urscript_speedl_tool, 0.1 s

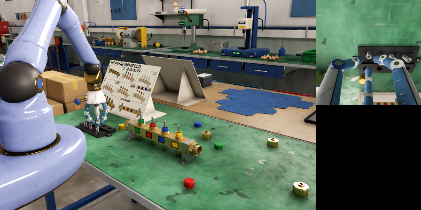R -282 443 1183, 0 100 0, -27 0 96, 27, tips 0 -22 146, 19 11 146, -19 11 146. Base. Camera 506, -1 30 95, 100 3 0

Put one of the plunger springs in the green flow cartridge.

speedl(in_tool([0.010, -0.001, 0.073, 0.00, 0.00, 0.00]), a=5)
rq_move(216)
set_thumb([0.000, 0.038, 0.000])
set_index([-0.027, -0.015, -0.003])
set_middle([0.041, -0.031, 0.000])
set_base([0.000, 0.000, 0.00])
